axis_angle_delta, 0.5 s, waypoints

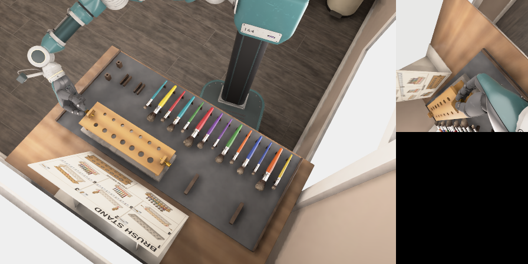R 503 -485 97, 27 96 1, 36 -10 -93, 3, tips 15 36 125, 23 51 124, 7 59 126, -10 43 56, -22 42 51. Base. Camera 849 -14 1083, -37 -7 -92, -31 95 6

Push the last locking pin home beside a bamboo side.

position: 0.0 0.2 0.0; rotation: 0.71 0.30 0.64 0.1; gripper: 0.9; thumb: 0.0 -0.3 0.0; index: 0.0 0.3 0.0; middle: 0.0 0.4 0.1; ring: 0.0 0.0 0.0; little: 0.0 0.0 0.0
base: 0.0 0.0 0.0
